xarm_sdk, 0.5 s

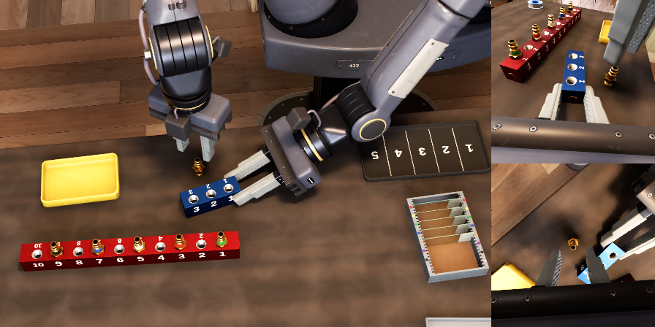R 385 -363 70, -1 0 -100, 52 85 0, 34. L 431 -305 19, 24 -88 -41, -96 -26 0, 30. Camera 1127 -317 1074, -57 2 -82, 9 100 -3
right.set_servo_cartesian([384.8, -362.9, 69.7, -179.8, -0.6, 148.7])
right.set_gripper_position(261)
left.set_servo_cartesian([431.1, -304.5, 18.7, 179.9, -65.8, -74.6])
left.set_gripper_position(230)

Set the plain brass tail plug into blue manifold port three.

right.set_servo_cartesian([385.4, -363.1, 27.7, -179.8, -0.7, 148.7])
right.set_gripper_position(223)
left.set_servo_cartesian([431.2, -304.7, 18.7, 180.0, -65.8, -74.7])
left.set_gripper_position(2)
